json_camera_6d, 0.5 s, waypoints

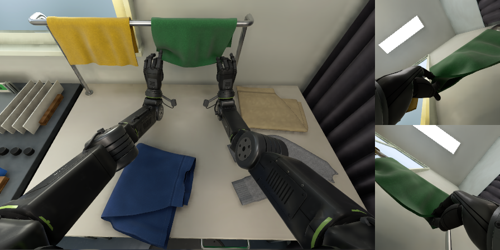R 120 -247 651, -16 -93 33, 5 -34 -94, 0, tips 13 30 105, 18 41 105, 4 40 106, -10 38 103, -23 71 92. L -100 -248 650, 17 -93 34, 5 35 94, 0, tips 18 -57 95, 17 -71 108, 4 -33 102, -10 -56 103, -24 -58 92. Base. Head 0 53. Camera 1392, 0 -60 -80
{"right": {"position": [0.120, -0.247, 0.651], "rotation": [-0.986, 0.133, -0.100, 0.049, -0.343, -0.938], "gripper": 0.000, "thumb": [0.013, 0.030, 0.105], "index": [0.018, 0.041, 0.105], "middle": [0.004, 0.040, 0.106], "ring": [-0.010, 0.038, 0.103], "little": [-0.023, 0.071, 0.092]}, "left": {"position": [-0.100, -0.248, 0.650], "rotation": [0.984, 0.139, -0.108, 0.053, 0.350, 0.935], "gripper": 0.000, "thumb": [0.018, -0.057, 0.095], "index": [0.017, -0.071, 0.108], "middle": [0.004, -0.033, 0.102], "ring": [-0.010, -0.056, 0.103], "little": [-0.024, -0.058, 0.092]}, "base": [0.000, 0.000, 0.000], "head": [-0.001, 0.921]}

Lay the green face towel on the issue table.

{"right": {"position": [0.121, -0.235, 0.632], "rotation": [-0.986, 0.137, -0.099, 0.035, -0.411, -0.911], "gripper": 0.001, "thumb": [0.017, 0.063, 0.087], "index": [0.015, 0.022, 0.095], "middle": [0.004, 0.028, 0.099], "ring": [-0.010, 0.038, 0.103], "little": [-0.023, 0.070, 0.092]}, "left": {"position": [-0.102, -0.234, 0.635], "rotation": [0.984, 0.139, -0.109, 0.041, 0.419, 0.907], "gripper": 0.000, "thumb": [0.017, -0.064, 0.090], "index": [0.018, -0.066, 0.108], "middle": [0.004, -0.029, 0.100], "ring": [-0.010, -0.056, 0.103], "little": [-0.024, -0.058, 0.092]}, "base": [0.000, 0.000, 0.000], "head": [-0.001, 0.921]}
